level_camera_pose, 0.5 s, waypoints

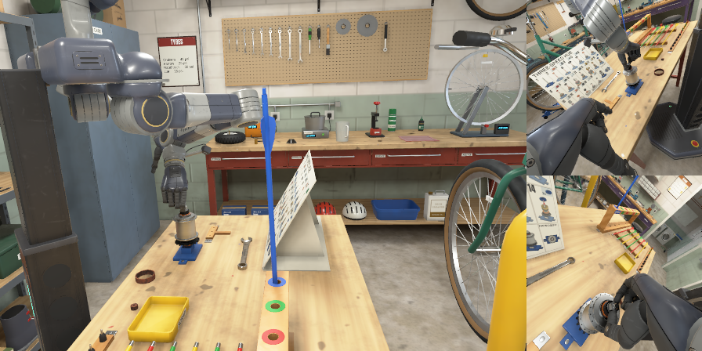R -259 389 1068, 0 100 0, 18 0 -98, 6, tips 17 31 107, 18 61 108, 6 43 74, -10 40 66, -21 40 59. L -388 335 1351, -15 97 -21, -80 0 60, 71, tips 15 12 123, 15 -104 124, 6 -44 74, -10 -40 66, -21 -39 60. Base. Camera 1393, -1 26 97, 100 3 0
R435597517500600500518500402006t500500500i500500500m500500500r500500500l500500500 L403584588485597479420500560071t500500500i500500500m500500500r500500500l500500500 B500500500

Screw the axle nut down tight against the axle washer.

R435597517500600500443500418000t501509495i502489495m500500497r500500497l500500498 Li500498500
